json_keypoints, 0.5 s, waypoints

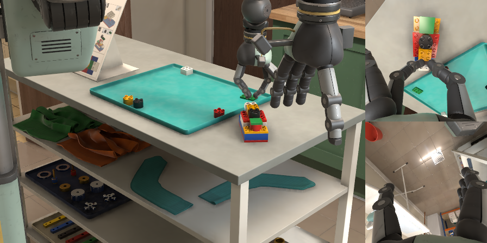R 384 -551 345, 0 0 -100, 0 100 0, 126, tips 0 -75 145, 23 74 147, 0 74 147, -23 74 147. L 583 115 113, -1 0 -100, -96 27 1, 3, tips 0 11 145, 23 -101 130, 0 -10 146, -23 -104 128. Base. Camera -42 -1297 702, 26 88 -40, 96 -29 -1
{"right": {"points": [384.0, -551.1, 464.8, 383.7, -624.0, 344.7, 383.7, -477.9, 345.0], "thumb": [0.0, -75.3, 145.1], "index": [23.0, 73.6, 146.7], "middle": [0.0, 73.6, 146.7], "ring": [-23.0, 73.6, 146.7]}, "left": {"points": [583.2, 115.3, 232.7, 571.4, 118.5, 112.7, 593.8, 112.4, 112.6], "thumb": [0.0, 11.2, 145.1], "index": [23.0, -101.4, 130.2], "middle": [0.0, -9.7, 146.3], "ring": [-23.0, -104.0, 127.7]}, "base": [0.0, 0.0, 0.000]}

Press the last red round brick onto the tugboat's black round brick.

{"right": {"points": [383.2, -551.1, 465.0, 383.0, -623.9, 344.8, 383.1, -477.8, 345.1]}, "left": {"points": [567.1, 145.2, 230.2, 546.4, 163.8, 110.2, 587.3, 125.7, 110.2], "thumb": [0.0, 28.6, 145.2], "index": [23.0, -103.4, 128.2], "middle": [0.0, -27.3, 146.9], "ring": [-23.0, -103.0, 128.7]}}
